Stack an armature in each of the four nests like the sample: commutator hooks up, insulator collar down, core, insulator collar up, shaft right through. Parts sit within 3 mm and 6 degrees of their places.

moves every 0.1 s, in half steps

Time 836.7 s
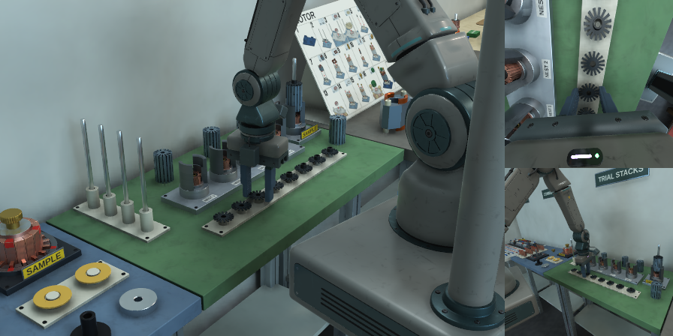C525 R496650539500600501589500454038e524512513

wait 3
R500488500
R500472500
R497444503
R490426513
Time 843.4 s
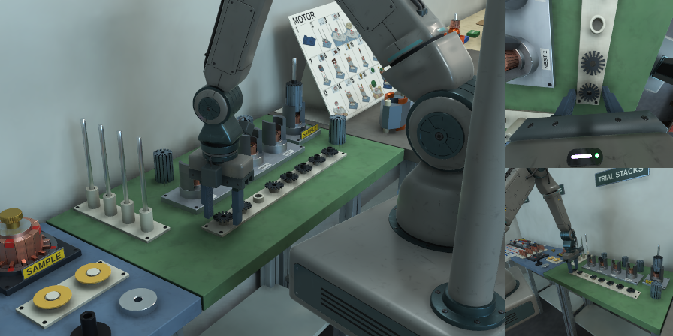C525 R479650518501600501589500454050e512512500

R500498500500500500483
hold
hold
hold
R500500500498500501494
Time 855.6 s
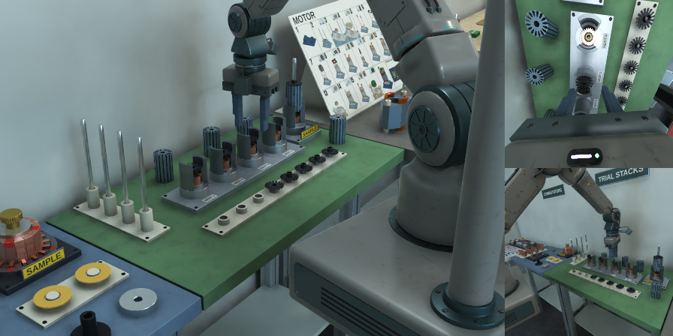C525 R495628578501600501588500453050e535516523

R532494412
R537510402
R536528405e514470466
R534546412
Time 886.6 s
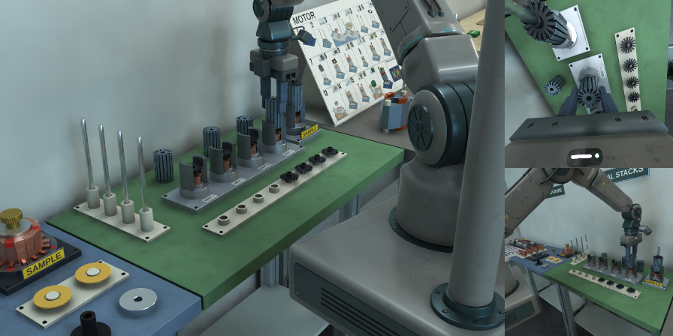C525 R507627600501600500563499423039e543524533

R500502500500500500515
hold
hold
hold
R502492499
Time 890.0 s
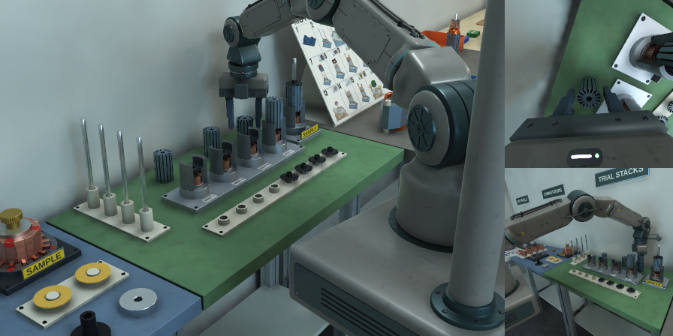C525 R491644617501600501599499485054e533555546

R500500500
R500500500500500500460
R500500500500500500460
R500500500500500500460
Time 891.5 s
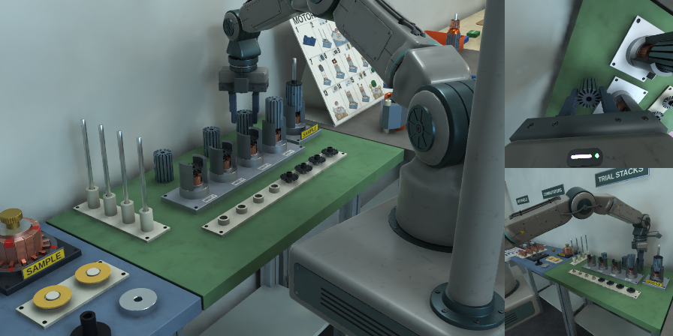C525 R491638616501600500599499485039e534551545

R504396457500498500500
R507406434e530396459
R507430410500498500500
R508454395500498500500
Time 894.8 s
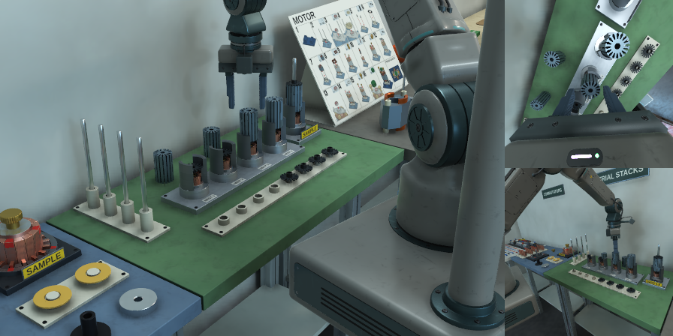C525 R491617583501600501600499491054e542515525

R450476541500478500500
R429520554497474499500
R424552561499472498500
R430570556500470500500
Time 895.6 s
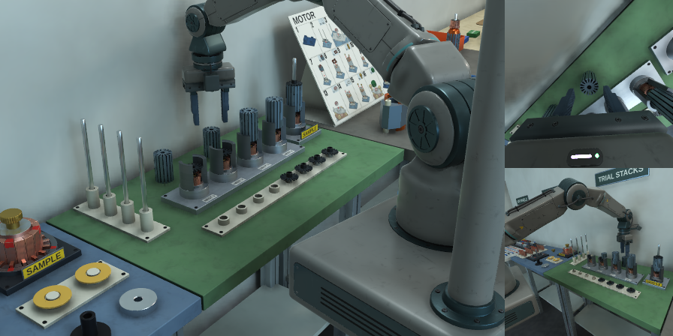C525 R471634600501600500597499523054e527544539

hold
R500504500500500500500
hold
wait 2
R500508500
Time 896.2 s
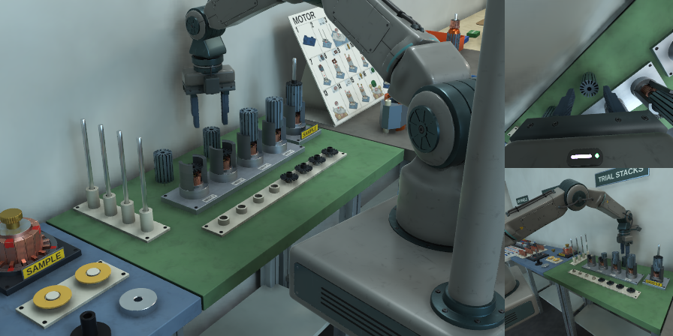C525 R471635600501600501597499523054e526544539

R500520500
R500534500
R500540500
R500536500
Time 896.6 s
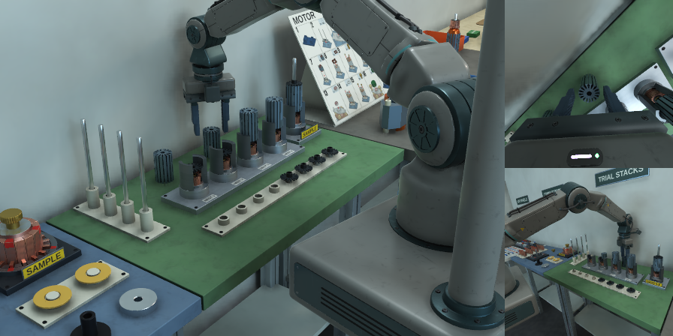C525 R471641600501600501597499523054e526547540

R500524500
R500510500
hold
hold
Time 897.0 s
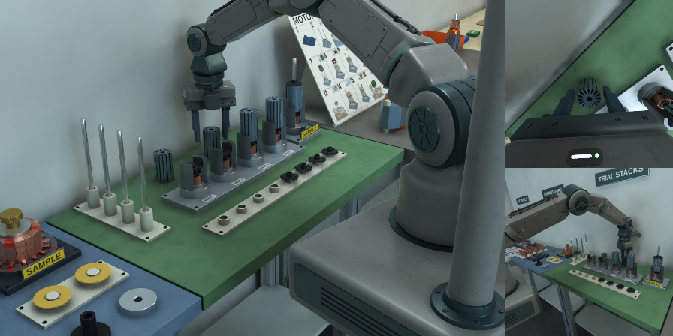C525 R471644600501600501597499523054e525549541

R500500500500500500460
R500500500500500500460
R500500500500500500460
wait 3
R499484498500498500500
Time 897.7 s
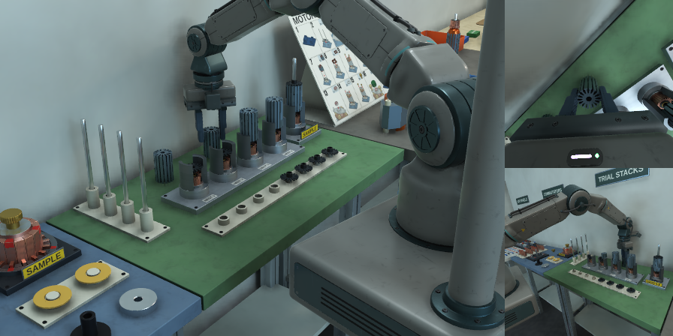C525 R471644600501600501597499523039e525549541

R501466493
R506436478500496500500e521448487
R510414457500496500500e528422475
R516408435500494500500e534404462
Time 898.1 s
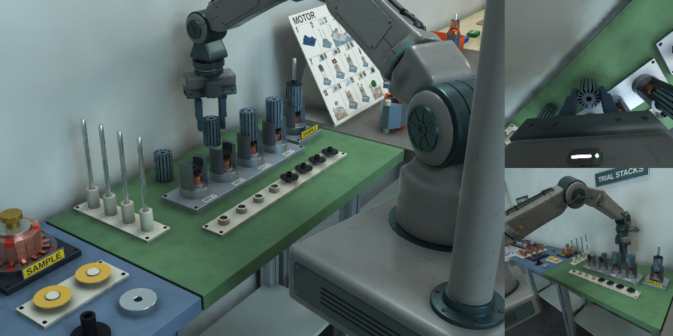C525 R472634596501600501597499526039e529540538

R519418416500494500500e536400452
R522432404500494500500
R522442399500494500500
R521462402
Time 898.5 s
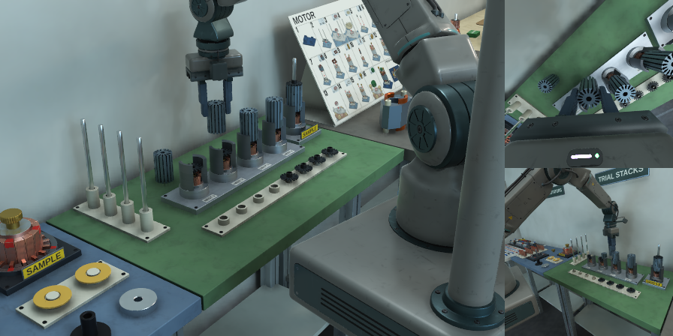C525 R476620577500600501595499530039e536520527

R520482413499496498500
R514506442
R505518472498498501500
R501516493
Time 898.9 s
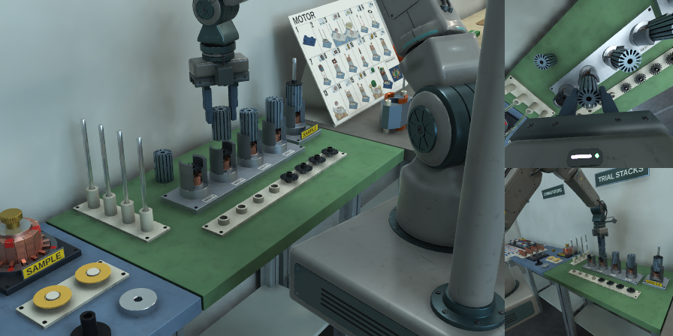C525 R478619564501600501595499532039e538513521

hold
hold
hold
hold
R500504500
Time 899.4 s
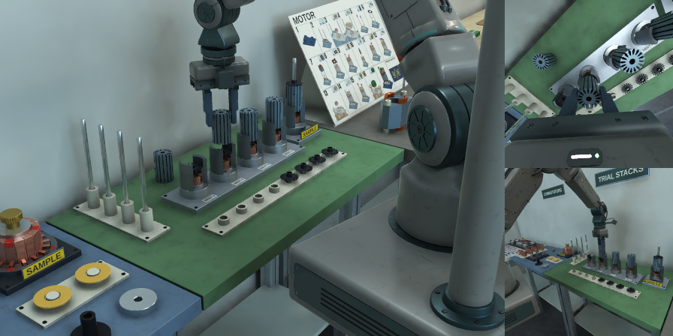C525 R478620564501600500595499532039e538513521

R500510500
R500518500
R502522499
R501522497
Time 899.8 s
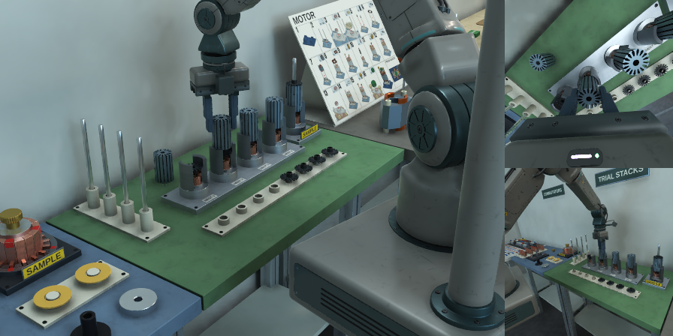C525 R479624564501600500595499532039e537515522

R500516500
hold
hold
hold
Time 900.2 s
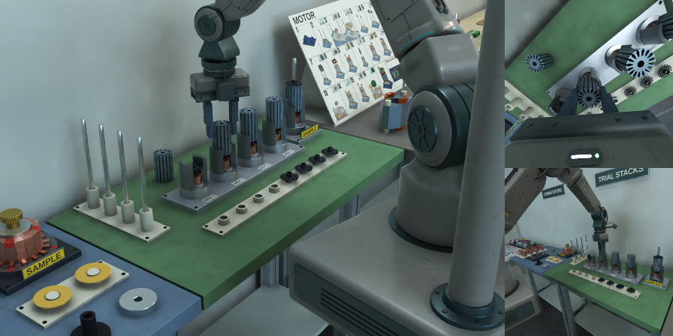C525 R478627564501600500595499532039e536516523

R500500500500500500515
hold
hold
hold
R502492499
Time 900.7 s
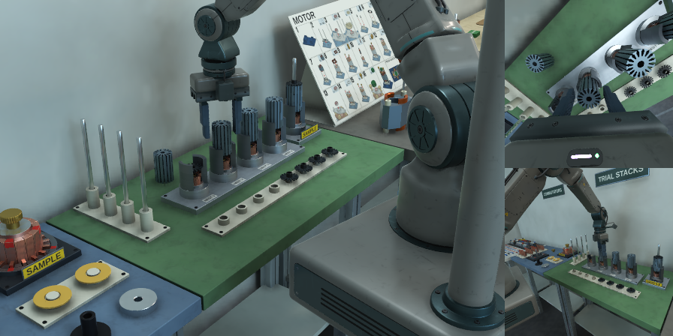C525 R478627564501600501595499532054e536516523

R502480499
R497464499
R491448499
R471450504
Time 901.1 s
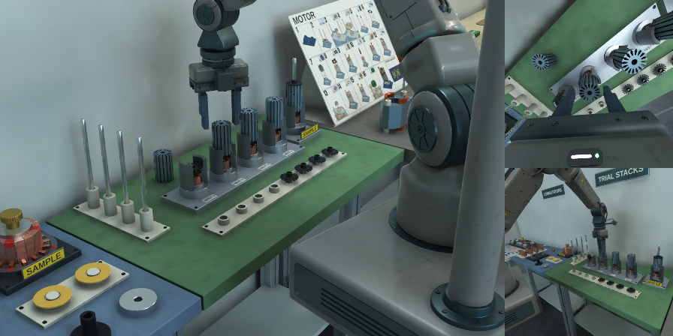C525 R478620564501600501595499532054e537513521

R440468508e473516507
R413496511e450542521
R401516512
R403534511
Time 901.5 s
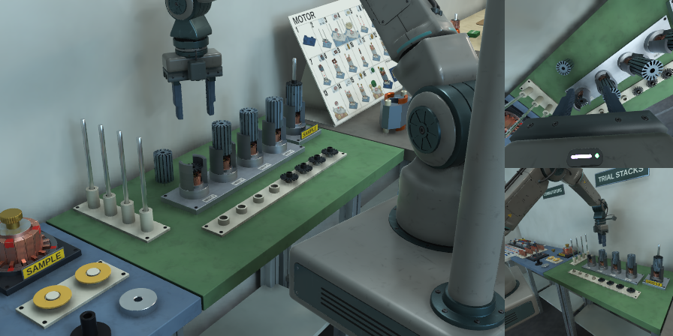C525 R463617566501600500595499532054e528520523

R409552510
R428566509
R455568506
R477558503
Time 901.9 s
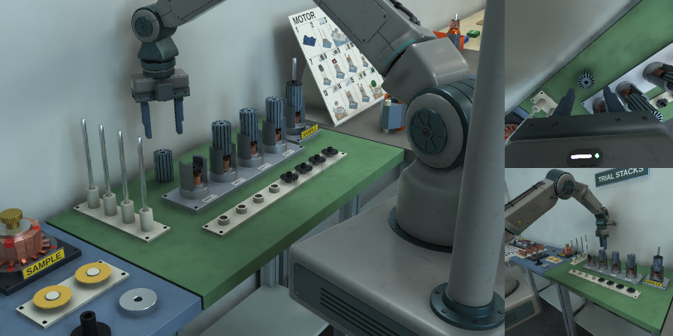C525 R448629568501600500595499532054e516534527

R492540501
R498522501
hold
hold
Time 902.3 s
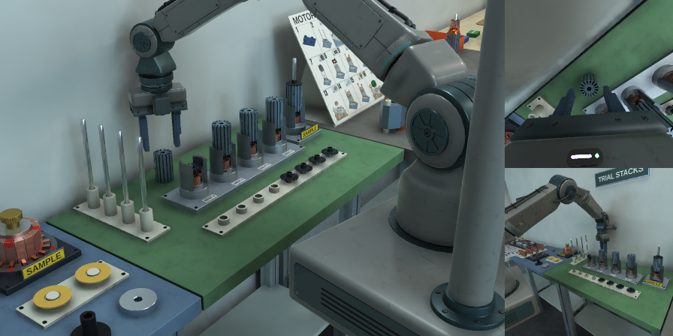C525 R446635568501600501595499532054e514537528

hold
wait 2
R500508500
R500520500
R500534500
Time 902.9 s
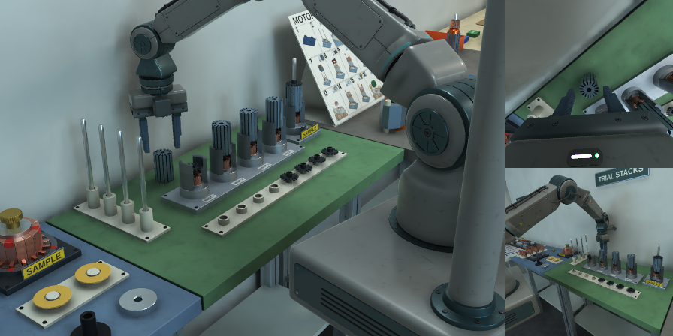C525 R446637569501600501595499532054e513538528

R500542500
R500536500
R500524500
R502510499
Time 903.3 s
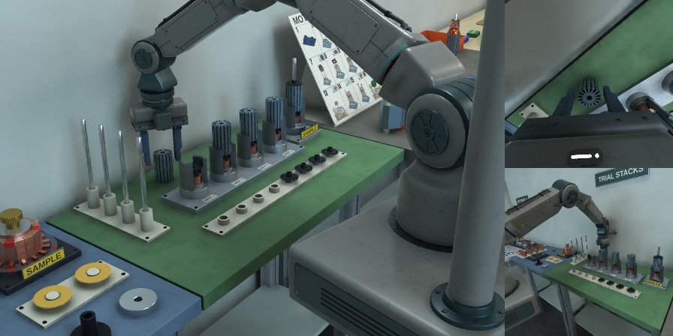C525 R446643569501600501595499532054e512541529

hold
R500500500
R500500500500498500460
R500500500500498500460
R500500500500500500460
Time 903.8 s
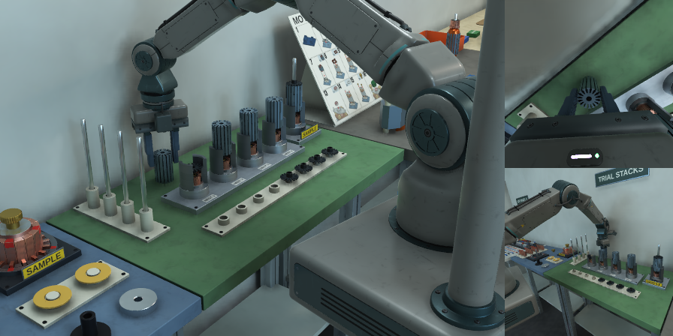C525 R447644568501600501595499533039e512542529

R500500500500500500490
R500500500500500500490
R500500500500500500490
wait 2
R500486500
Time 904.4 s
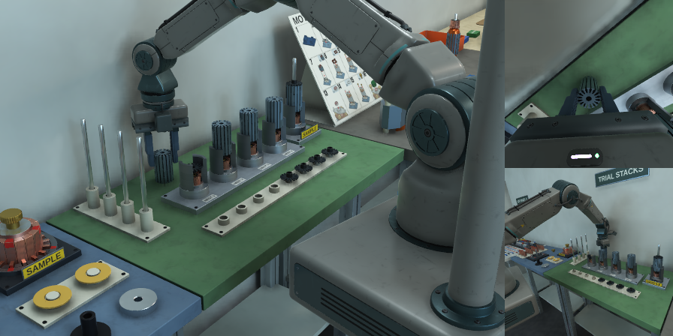C525 R446644568500600500595500532040e512542529

R501470497500504500500
R508438492500506500500e519460490
R515412483500510500500e530440483
R528400469502510499500
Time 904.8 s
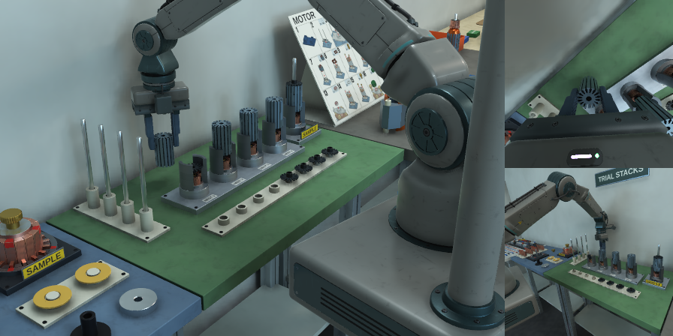C525 R448631566500600501596500527040e515534527

R540408451500512500500
R553424434500512500500
R558440427500512500500
R558468432500512500500
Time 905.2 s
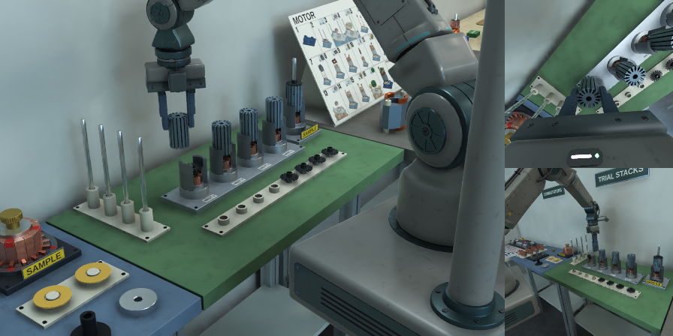C525 R459617553500600501598500520040e525516518

R549494440499510498500
R532514463499506498500
R513520484
R503514497
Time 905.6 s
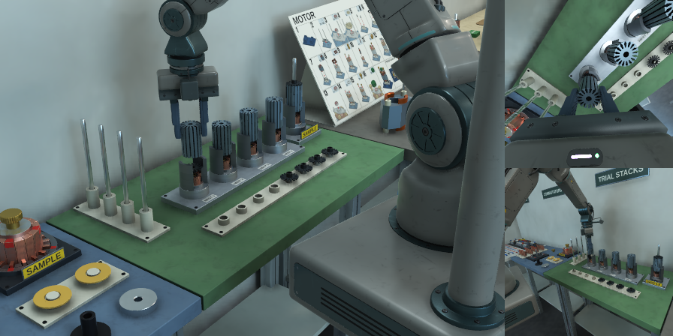C525 R464620546501600501599499516040e528510513

hold
hold
hold
hold
R500504500
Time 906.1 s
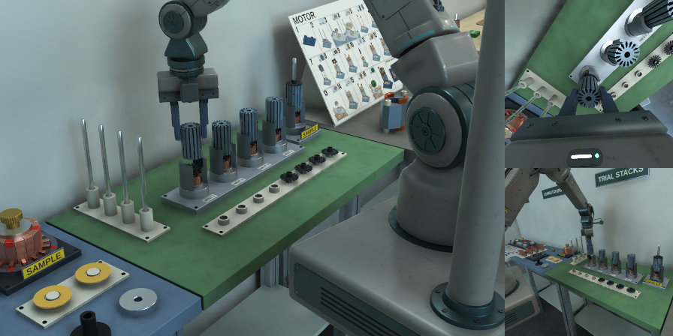C525 R464620546501600501599499516040e528511513

R500510500498502501500
R500520500
R501522502500500500500e497512514
R502520499
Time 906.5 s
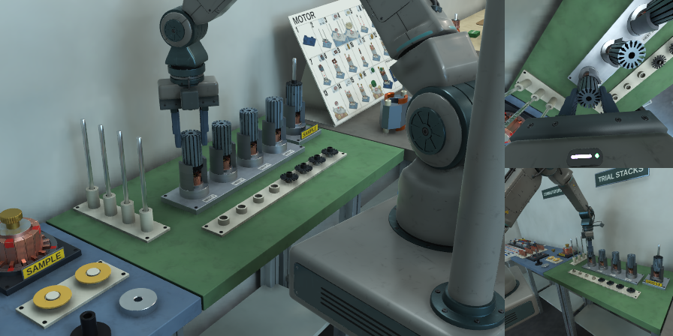C525 R464625546501600501599499515040e527513515

R502514499
R502506499
hold
R500498500
hold
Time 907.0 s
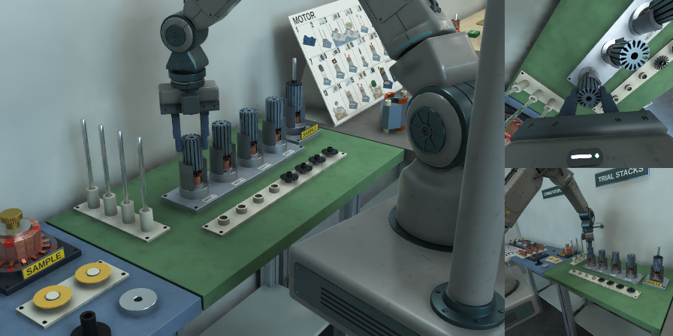C525 R464626546501600501599499515040e526514516

R500500500500500500514
hold
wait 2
R502498499
R500486500
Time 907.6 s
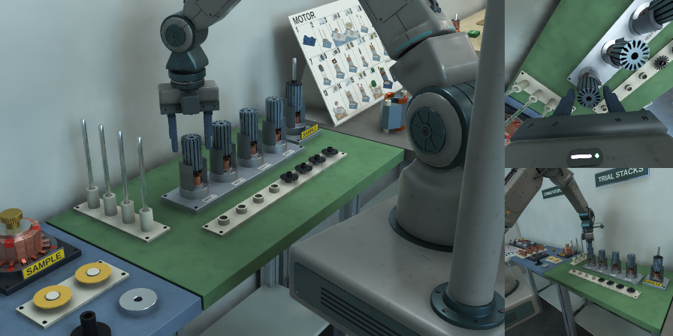C525 R464626546501600501599499515054e526513516

R502472499
R507452501
R520442502503502501472
R551458507504502500500
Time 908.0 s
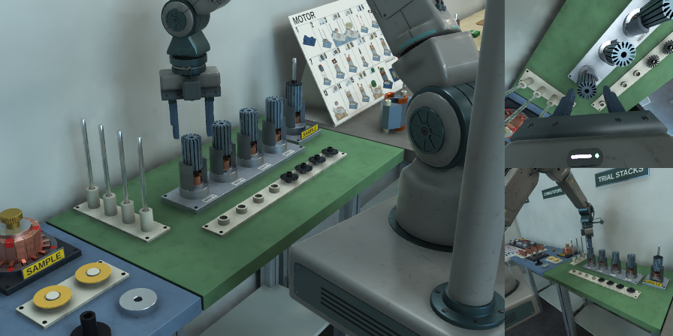C525 R466618547500600501599499515047e530509512

R580486510507502501500
R597514518507502501500
R602530524507502501500
R599540530506502500500
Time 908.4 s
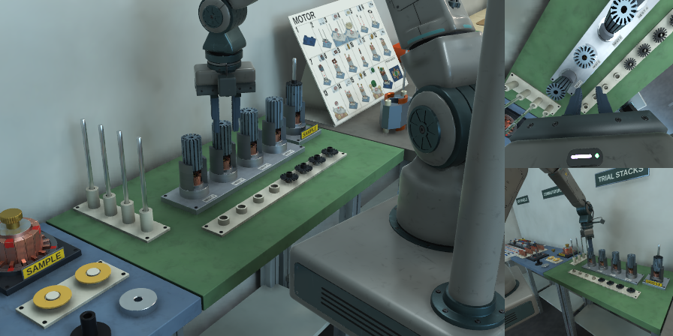C525 R484619550499600506599500513026e539503508

R597544535507502501500
R593548541509502501500e532504519
R589550545509502501500
R585552551506502500500
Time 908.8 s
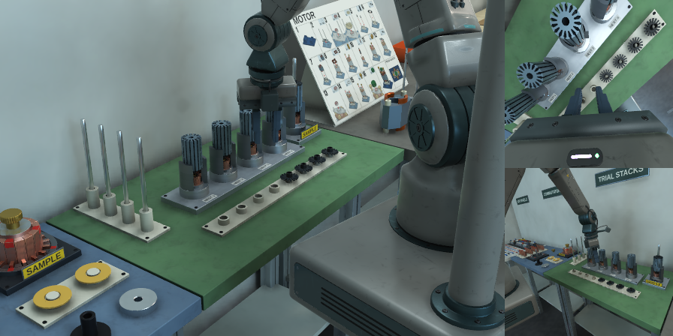C525 R503628557499599512599500512026e546503512

R581554553507502501500
R575554553507502501500
R564554549507502501500
R542544537506500500500
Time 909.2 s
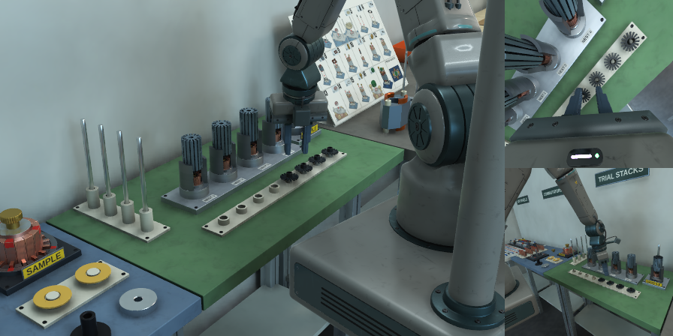C525 R519640568498599516599500511026e549508519

R524532520
R508514508502500499500
hold
R500500500
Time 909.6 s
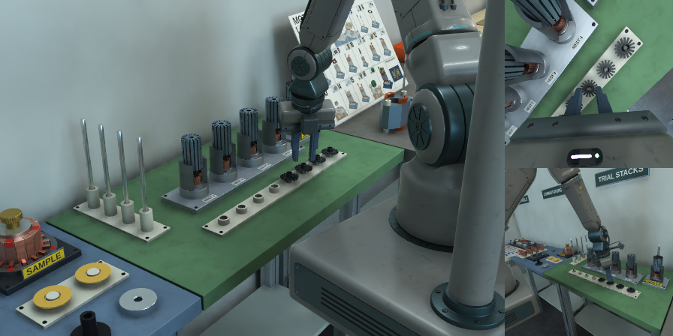C525 R522644570499598518599499511026e548511522

hold
hold
R500510500
R500520500
R500524500
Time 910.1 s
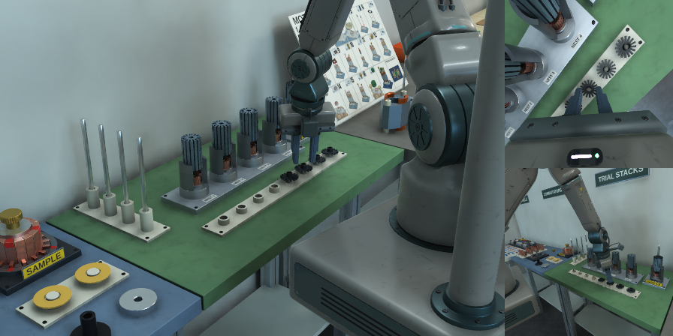C525 R522646570499598518599499511026e547512523

R500520500
R500512500
hold
hold
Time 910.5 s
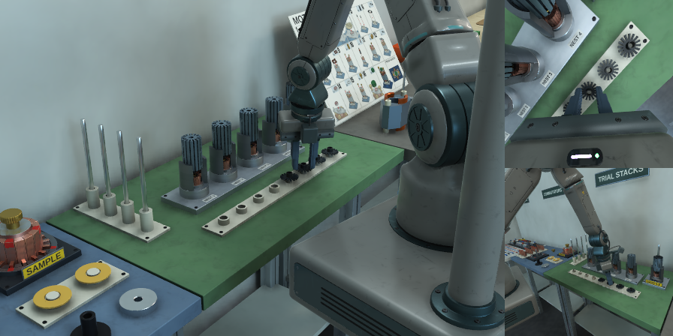C525 R522649570499598518599499511026e545513524

R500498500500500500484
hold
R500500500
hold
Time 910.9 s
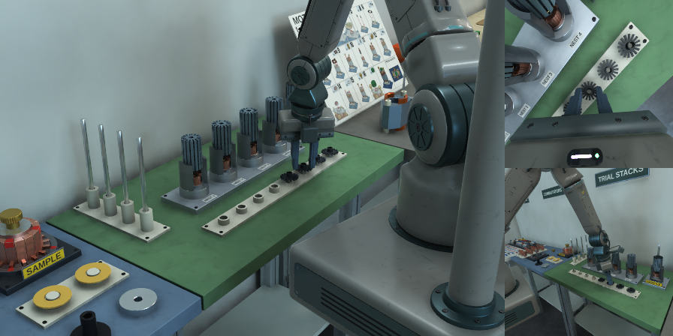C525 R522649570499598518599499511025e545513524

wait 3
R500500500500500500496
hold
hold
R500488500
R500472500
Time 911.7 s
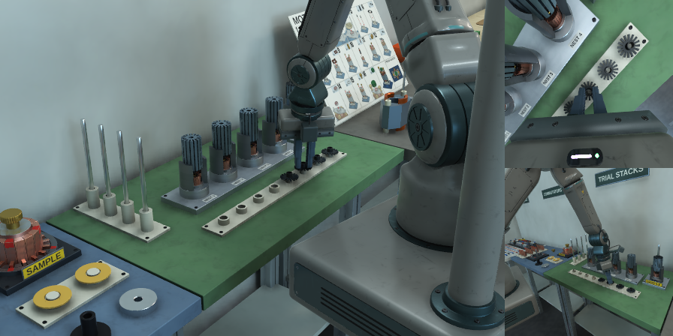C525 R522647570499598518599499511013e546513524

R496444502
R489424505
R474410511
R461410515e523472466
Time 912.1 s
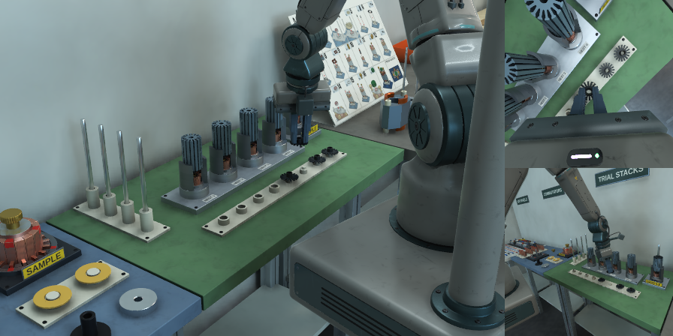C525 R518631572499598518599499511013e551506517

R444416522e510482478
R432424529
R423436533
R418448532
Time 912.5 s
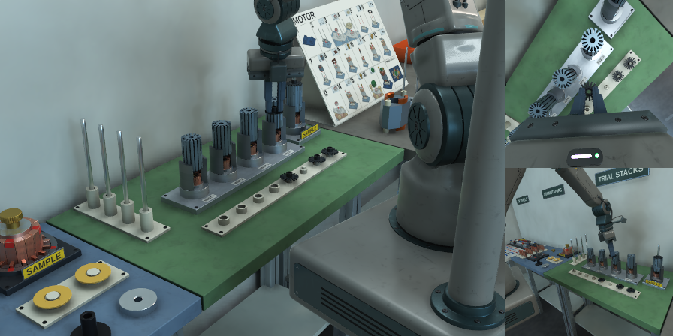C525 R504617578499598518599499511013e551504515

R424472530
R437494525
R461514516
R483520507
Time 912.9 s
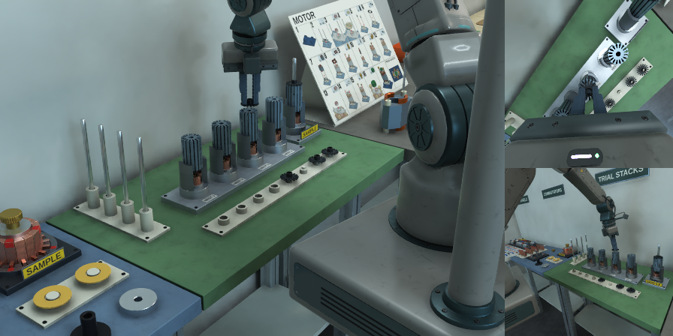C525 R493616582499598517599499511013e544508518

R498516501
hold
hold
hold
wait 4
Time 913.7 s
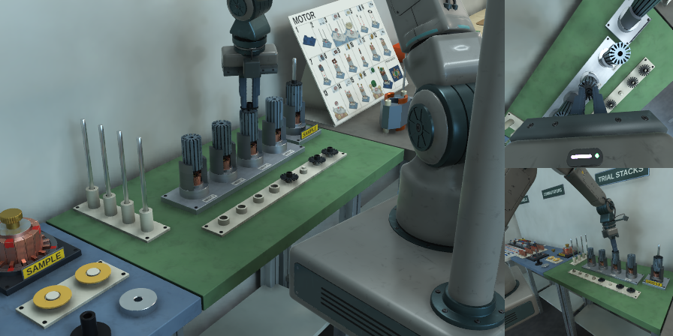C525 R493617582499598518599499511013e543509519

hold
R498504501
R498508501
R498510501
R500510500
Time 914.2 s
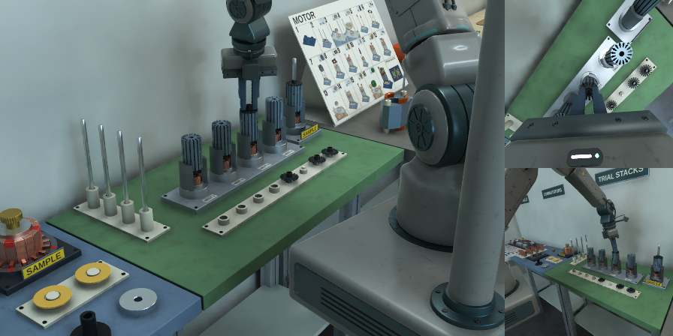C525 R493619582499598518599499511013e543510520

hold
hold
hold
R500502500500500500513
hold
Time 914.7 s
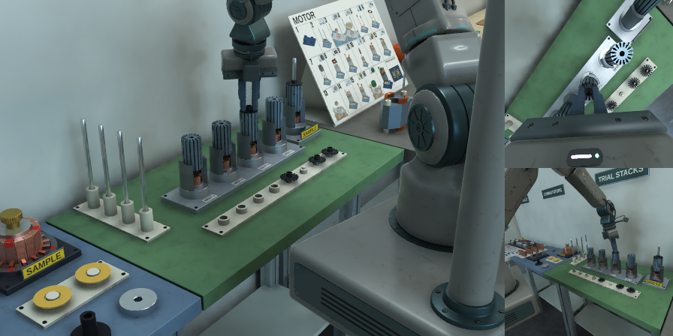C525 R493619582499598518599499511026e543510520

hold
hold
R500494500
R502478499
R514468503
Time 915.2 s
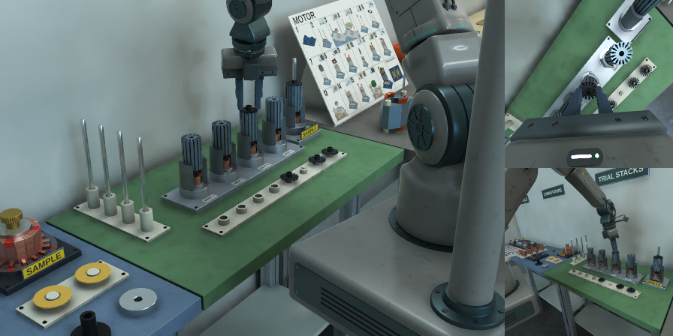C525 R493618582499598518599499511026e543509519

R538468508
R565490516
R588522519e547496508
R598548521e547508519
